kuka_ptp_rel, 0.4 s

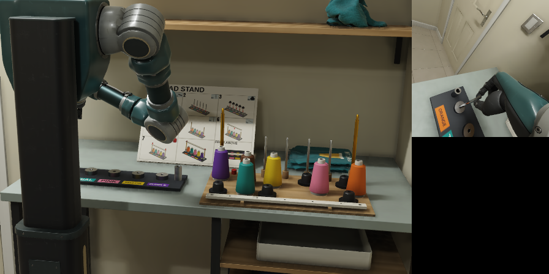R joints 39 5 -63 98 17 -74 34, 479 191 153, 4 5 -100, 80 59 7, 0, tips 16 37 124, 17 55 126, 6 45 63, -10 43 56, -22 41 51. Torso joints 832. Base. Camera -1160 -483 602, 96 13 -26, 14 -99 2

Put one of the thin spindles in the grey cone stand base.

PTP_REL {A1 -0.33, A2 0.01, A3 -0.18, A4 -0.86, A5 -0.28, A6 1.02, A7 -0.14}
